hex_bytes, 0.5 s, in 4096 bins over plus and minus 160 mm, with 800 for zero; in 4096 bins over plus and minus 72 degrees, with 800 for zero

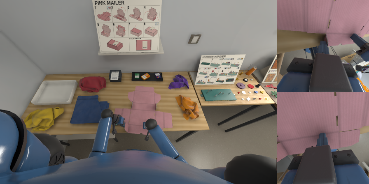R 84 901 254, 1 98 21, 99 1 -10, 0. L -113 866 257, 39 92 -4, 91 -40 -9, 0. Base. Camera 918, 0 83 55, 100 0 0

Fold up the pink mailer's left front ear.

800800800800800800FCA7FCA0E99593D808802FF0800800800
